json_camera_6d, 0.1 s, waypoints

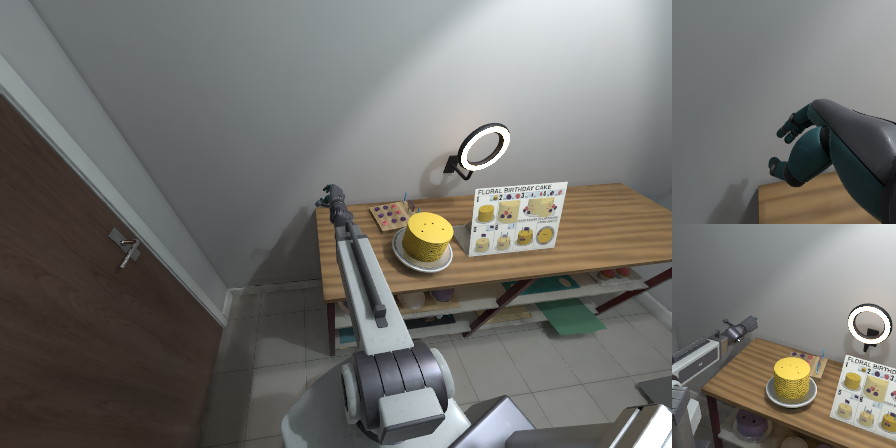R -53 -131 1012, -52 -1 85, 39 -89 23, 32, tips 16 25 121, 24 72 123, 6 71 123, -9 31 78, -19 32 70. Base. Camera 1655, 0 -71 -71
{"arm": {"position": [-0.053, -0.131, 1.012], "rotation": [-0.757, -0.453, -0.471, 0.389, -0.892, 0.232], "gripper": 0.032, "thumb": [0.016, 0.025, 0.121], "index": [0.024, 0.072, 0.123], "middle": [0.006, 0.071, 0.123], "ring": [-0.009, 0.031, 0.078], "little": [-0.019, 0.032, 0.070]}, "base": [0.000, 0.000, 0.000]}

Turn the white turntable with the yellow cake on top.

{"arm": {"position": [0.033, -0.131, 1.052], "rotation": [-0.871, -0.420, -0.254, 0.308, -0.870, 0.385], "gripper": 0.036, "thumb": [0.015, 0.022, 0.122], "index": [0.024, 0.073, 0.123], "middle": [0.006, 0.073, 0.123], "ring": [-0.009, 0.031, 0.078], "little": [-0.018, 0.032, 0.071]}, "base": [-0.001, 0.000, 0.000]}
